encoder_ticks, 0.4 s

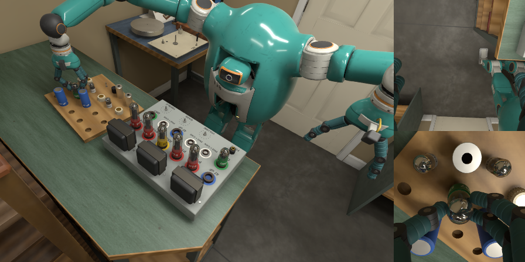R joints 90 84 -88 78 104 -77 -123, 503 -479 74, 0 0 -100, -70 71 0, 23, tips 0 -22 145, 12 20 147, -12 17 147. L joints 101 107 -64 114 -64 104 -56, 343 401 273, 0 0 -100, 0 -100 0, 126, tips 0 75 145, 12 -74 147, -12 -74 147. Torso joints 466. Base. Camera 824 298 650, -59 -35 -73, -61 79 11
3076,3007,1050,2934,3234,1172,643,23,0,-22,145,12,20,147,-12,17,147,3192,3270,1321,3342,1316,3228,1412,126,0,75,145,12,-74,147,-12,-74,147,466,0,0,2048

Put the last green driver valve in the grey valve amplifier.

3179,3045,1062,2985,3251,1075,724,5,0,-3,138,12,5,141,-12,2,141,3196,3273,1324,3342,1317,3231,1412,126,0,75,145,12,-74,147,-12,-74,147,465,0,0,2048
